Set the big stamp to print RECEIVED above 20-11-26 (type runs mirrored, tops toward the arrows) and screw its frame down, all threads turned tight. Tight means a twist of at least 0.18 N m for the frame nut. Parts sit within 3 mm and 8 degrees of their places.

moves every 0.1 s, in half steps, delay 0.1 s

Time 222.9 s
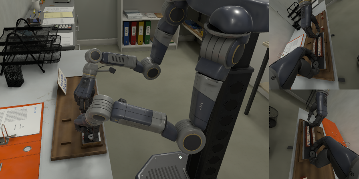C532 R453663468499600500484500401026t514526624i524567625m507568625r490540566l478539560e522635520 L463662424500600500571500429026t515474624i524433625m506433625r490460566l478461560e552635398

R500498502500394498500 L503498504498396500500
R500498500500396500500 L502502502498400500500
R500500500500398500500 L502506502500404498500
R502504500500398500500 L501506504500402498500
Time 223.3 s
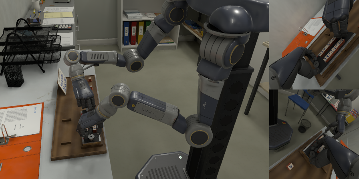C532 R453663468500600500562500421026t514526624i524567625m507568625r490540566l478539560e501624518 L463662424500600500600500502026t515474624i524433625m506433625r490460566l478461560e561639409

R502506500500396500500 L501506504498398498500
R502504500500394500500 L500506502498396500500
R502500500500396500500 L500504502498398500500e405474504
R502498500500404500500t501503500i500496500m500497500e477450454 L500500502498406498500t500497500i500502500m500503500
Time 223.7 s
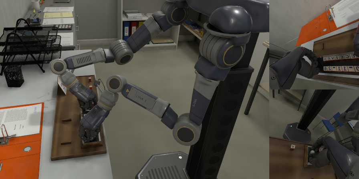C532 R453664468500600500599500489026t514526624i524567625m507568625r490540566l478539560e488609508 L463664424499600501571500571027t515474624i524433625m506433625r490460566l478461560e550637409

R502498502500438500500t501505500i500495500m500495500 L502496502498440498500t500495500i500504500m500505500
R502498502i500494500 L503496504500478498500m500505500
Rt500504500i500500499m499500500 Lt500495500i500504500m500504500
R502498500500500502500t501512497i499493498m499494498r500500499l501500499 Lt500494498i499502499m500503498
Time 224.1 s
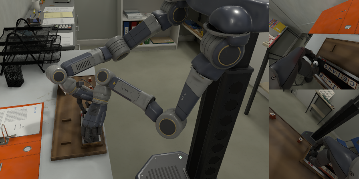C532 R453664468501600500593500536020t515529624i524564626m507564625r490540566l478539560e485603503 L463664424499600500532500595021t515471625i524435625m506436626r490460566l478461560e537633411

Rt503527490i498486495m499488495r500500497l501500497 Lt502479493i498510497m499510495r500499498l501500498
R502498502500506500500m500487494 L502500502500506498500t504466485i497517494m499517492r500500497
R502498502500544500500t502524491i498485496m500488495r500500497l501500497 L502500502500544500500t504466484i497518493m499517492l501500497
R504498501500588500500t502523491r500500497l501500497 L502500500500586500500t504466484i497519493m499517492r500500497l501500497
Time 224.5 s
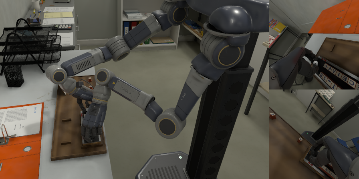C532 R452664468500600500594500534016t516532624i524563625m506563625r490540564l479539557e485603503 L463664425500600500533500594017t515468624i524436625m506438625r490459564l479461558e537633411

R504498501498608500500i497486495 L502498500500604500500t503468485r500500497
R502500502498610500500t503521492i497488495m500490496r500500497l500500498e536560568 L502498500500606500500t502470487i497517494m500515493r500500497l500500498
R502498502500606500500t503519493i497489496m500492497r500500497l500500498 L502498500500604502500t501473489i497516495m502514494r500500497l500500498
R502498500500602500500t503518494i497490497l500501498 L502498500500600502500t500475490i497514496m502513495l500500498
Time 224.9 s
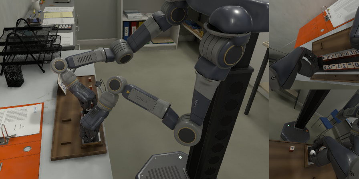C532 R453664468500600500592500462016t514531624i525562625m506562625r490540560l479539555e490613515 L463664424501600500587499549014t517467624i524437625m503439624r490460561l479461555e555638408

R502498500500600500500r500501498l500501498 L502498502500598502500t500477491i498513496m502512495r500499497l500499498
R502498500500600500500t503520493i497489497 L502500502500598502500t499479492i498511496m501511495l500499498
R502500500500602500500t503521493r500501499l500501499 L502500502500600500500t500483494i498509497m501509496
R504500499500606500500t503520493i498489496r499501499 L502500502500606500500t500485495i498508498m500508497r499499499l500499499e449480437
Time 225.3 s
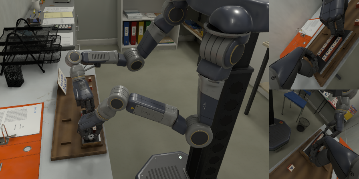C532 R453664468500600500539500408016t515531624i524562626m506562625r490540558l479540552e506627523 L463664424500600500597500476016t516468624i524437625m506438625r490459558l479460553e560639407

R502500500500612500500t505519494l500501499 L502500502500610500500l500499499
R504500497500614500500i498491497m499492497r500501499l500501499 L502500502502612500500t500483494i498508497m500509496r499499499
R504500497502614500500r500501499 L502500502502610500500t500482494i498510497m500510496r500499499l500499499
R504498497502610500500m500493497r500502499 L502498502502606500500t501480493r500498499
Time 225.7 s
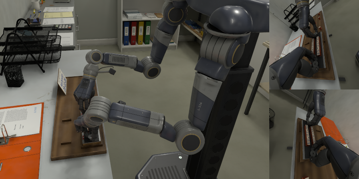C532 R453664468501600499458500409016t514531624i524562625m506562625r490541557l478541551e527637523 L463664424500600499549499413016t515468624i524437625m506438625r490458557l478459551e546632393

R504498497502604502500i498490497e546508477 L502498502500604500500t502477492i498511496m500512495
R504500497502602502500e526502468 L502498502500600500500t502477491
R504500497502600502500 L502498502500598500500t502477492
R504500497502602500500 L502498502500600500500
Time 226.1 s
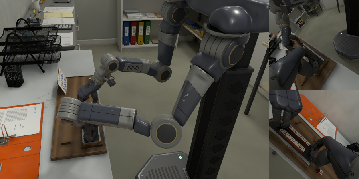C532 R453664468501600499405500469016t515531624i524562626m506562625r490543556l478542551e538639518 L463664424500600499472499404016t515469624i524438625m506438625r490457556l478458551e526619387

R503500495502606500500 L504498501500602500500
R501500496502610500500 L504498501500606500500
R501498496502612500500 L502498502500610500500
R504498497502584500500 L502498502500582500500t502478492i498509497m500510496
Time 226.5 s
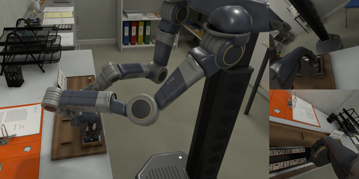C532 R453664468500600499407501537016t514531624i524562626m506562625r490543556l478542551e530637510 L463664424500600500418500443016t515469624i524438625m506438625r490457556l478458551e509606395

R504498497504538499500 L504498501500536500500
hold
L504498499t500479493i498509497m500509496
Lt500480493
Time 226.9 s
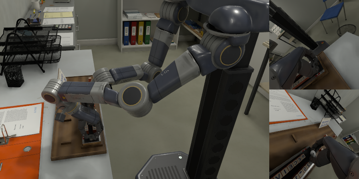C532 R453664468500600500436500577016t514531624i524562626m506562625r490543556l478542551e524634502 L463664424500600501401500487016t516469624i524438625m506439625r490457556l478458551e505602400

Rt505517495 Lt500481493i498508497m500508496
R502498498500500500500t502508498i499495499m500497499 Lt500491498i499504499m500504499
Rt500499500i499500500m500501500 Lt500501500i500499500m500499500
R502498500t500498500i500502500m500501500 Lt500502500i500498500m500498500
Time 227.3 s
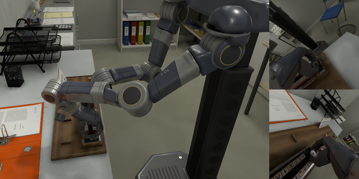C532 R453664468500600500436500577017t514530624i524563626m506563625r490543556l478542551e523633502 L463664424500600500401500487017t516470624i524437625m506438625r490457556l478458551e505602400

Rt500497500i500503500m500502500 Lt500502500i500497500m500497500
Rt500497500i500503500m500503500 Lt500502500i500497500m500497500
hold
Li500499500
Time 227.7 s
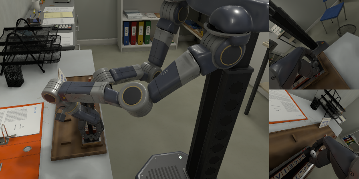C532 R453664468500600500436500576024t514527624i524566626m506566625r490543556l478542551e523633502 L463664424500600500401500486024t516473625i524434625m506435625r490457556l478458551e505602400

Lt500501500m500498500r500501502l500501501
R502498502500470500500i500501500r500499502l500499501 L502498502500470500500r500502506l501502505
R502494502500422500500t501500500i500501499r500497503l501497503 L502494502500426500500m501499500r500502504l500502504e523518463
R502492502500394500500r500498506l501498505 L502492502500398500500i499499500r500503504l501502504
R504492501498388500500r500500504 L504492499500392500500r500502504l501501504
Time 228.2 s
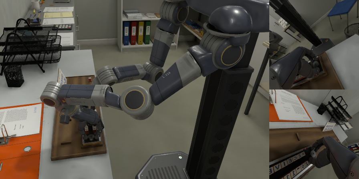C532 R453664468501600500417500556026t514526624i524567626m506567625r490542558l478540552e527636507 L463664424500600500408500461026t516474624i524434625m506433625r490459560l478460554e508604396

R502494502498392500500r500500503l500500503 L504494499500394500500t499500500l501501504
R500496502498396502500r500500502 L502496500500398500500l500500503
R500498502498398502500r500500502l500500502 L502498500500402500500r500500502
R500498502498398502500r500500502e482498524 L502498500500402500500e587558497
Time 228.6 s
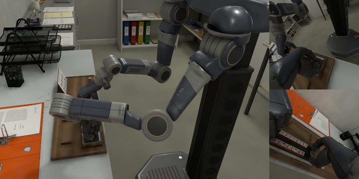C532 R453663468501600500401501487026t515526624i524568625m506567625r490541562l479539556e537639517 L463662424500600500456500410026t515474624i524433625m507433625r490461564l479461558e524617388

R500498502498396500500i499500500r500500502l500500502 L502498502500398500500r500499501
R499500504500390500500r500500502 L503500504500394500500r500499501
R500498502498386500500l501500502 L502500502500390500500
R500498502498384500500r500499501 L502500502500390500500
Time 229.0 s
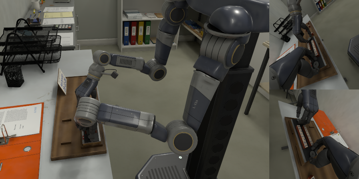C532 R453663468500600501449501414026t515526624i524568625m506567625r490541565l478539558e530638521 L463662424500600500540500409026t515474624i523433625m507433625r490460565l478461559e543630391

R500498502500384498500 L502498502498390500500
R500498502500388498500 L502498502498392500500
R500498502500392498500 L503500504498396500500
R500500500500396500500 L503504504498400500500
